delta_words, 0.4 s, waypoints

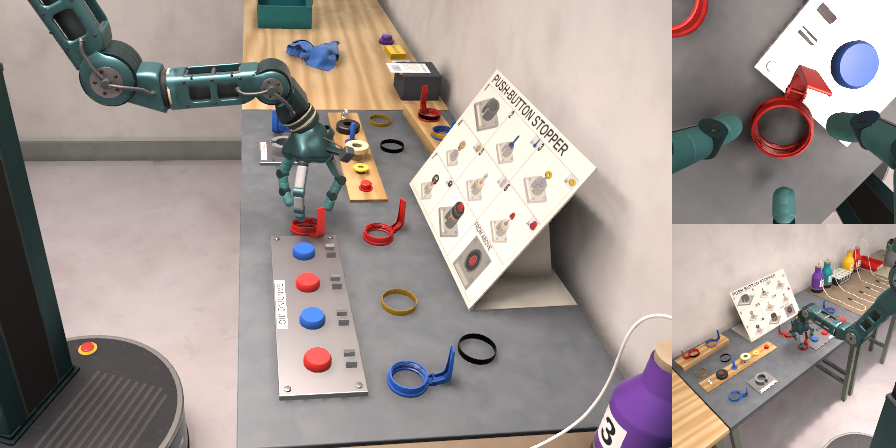R -23 630 1034, 0 98 -19, -95 -6 -32, 69, tips 0 -43 153, 37 22 152, -37 22 152. Base. Camera 1486, 3 54 84, 100 -5 0

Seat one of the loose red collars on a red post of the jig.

R left 1 down 31 near 6 tipaway 0 open 1t500500500i500501500m500501500
